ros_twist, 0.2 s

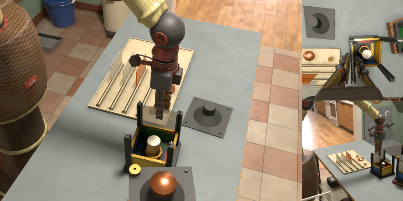R 711 20 164, -1 0 -100, 23 -97 0, 17. Base. Camera 977 -569 881, -31 62 -72, 88 47 2

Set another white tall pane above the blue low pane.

twist: {linear: {x: -0.004, y: 0.000, z: 0.003}, angular: {x: 0.00, y: 0.00, z: 0.00}}
gripper: {position: 0.017}
cmd_vel: {linear: {x: 0.000, y: 0.000}, angular: {z: 0.00}}
